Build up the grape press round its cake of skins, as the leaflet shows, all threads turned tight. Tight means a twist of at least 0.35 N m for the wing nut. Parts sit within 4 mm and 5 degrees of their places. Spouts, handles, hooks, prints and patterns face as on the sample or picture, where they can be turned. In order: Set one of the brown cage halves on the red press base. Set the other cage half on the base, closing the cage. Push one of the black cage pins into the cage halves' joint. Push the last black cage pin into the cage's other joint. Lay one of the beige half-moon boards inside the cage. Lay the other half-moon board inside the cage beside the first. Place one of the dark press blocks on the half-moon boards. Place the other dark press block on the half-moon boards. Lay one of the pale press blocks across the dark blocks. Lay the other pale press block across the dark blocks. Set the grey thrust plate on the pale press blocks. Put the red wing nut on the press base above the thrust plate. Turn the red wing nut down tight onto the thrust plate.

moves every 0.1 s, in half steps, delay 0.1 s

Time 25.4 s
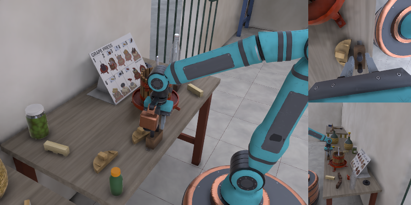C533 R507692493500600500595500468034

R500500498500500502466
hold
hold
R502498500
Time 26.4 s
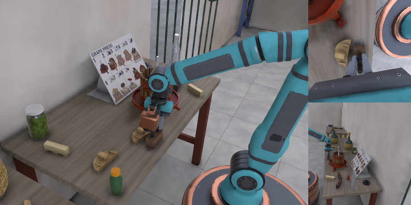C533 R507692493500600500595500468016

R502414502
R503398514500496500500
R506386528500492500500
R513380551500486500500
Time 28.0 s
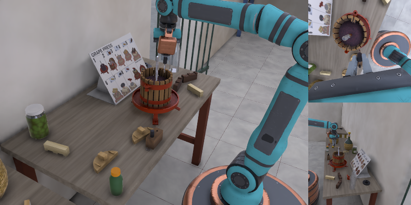C533 R514633541500600499600501502016

R517494645502478500500
R513526631502478500500
R511554609502482498500
R507568571502486498500
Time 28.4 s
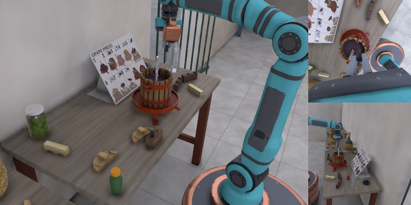C533 R516630563499600499599501514016

R505566538
R503548512
R502530502
R500516500
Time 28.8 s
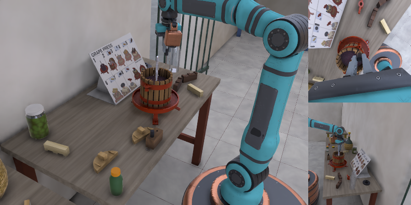C533 R517640572500600500598500520016

hold
hold
hold
hold
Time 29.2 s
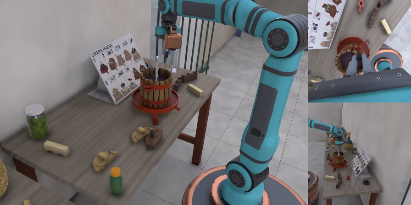C533 R517643573500600500598500520016

R502510498
R502520498
R500526498
R500526498
R500526498
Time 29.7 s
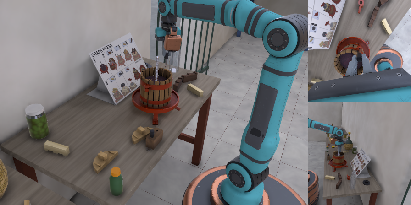C533 R517645573500600500598500520016

R502526498
R502530500
R502536500
R500540498
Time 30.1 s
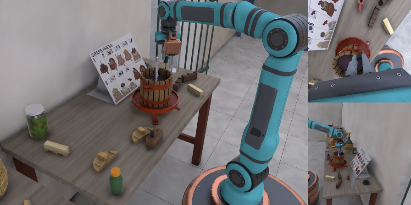C533 R517650573500600500598500520016

R500540498
R500536498
R502532498
R502520498
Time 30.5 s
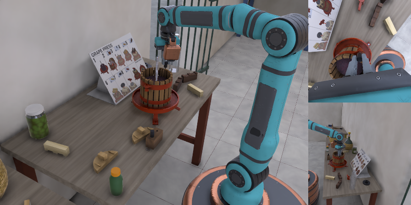C533 R517657573500600500598500520016

R502510498
hold
hold
R502500498500500500514
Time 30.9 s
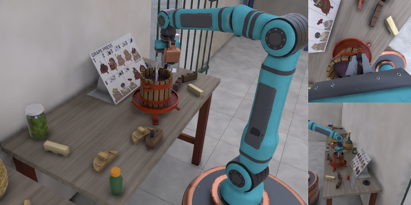C533 R517659573500600500598500520016

hold
hold
hold
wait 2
R500478498
